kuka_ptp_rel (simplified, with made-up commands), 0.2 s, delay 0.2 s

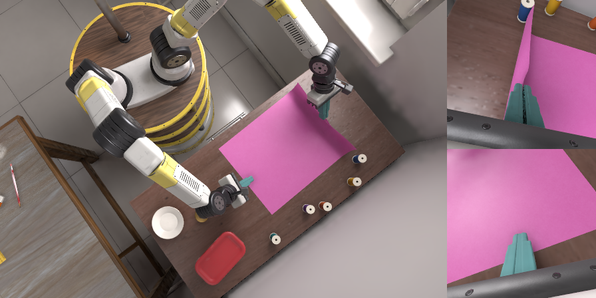R joints -24 47 -4 82 41 51 79, 633 219 18, -6 61 -79, 99 11 0, 0. L joints 89 24 53 100 -12 34 157, 532 559 96, 50 4 -86, 24 -97 9, 2. Camera 612 124 1188, -11 5 -99, 42 91 0

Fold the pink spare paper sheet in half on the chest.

L: PTP_REL {A1 -0.11, A2 -2.47, A3 0.76, A4 0.49, A5 1.69, A6 1.02, A7 0.53}
L: GRIP(0.0)
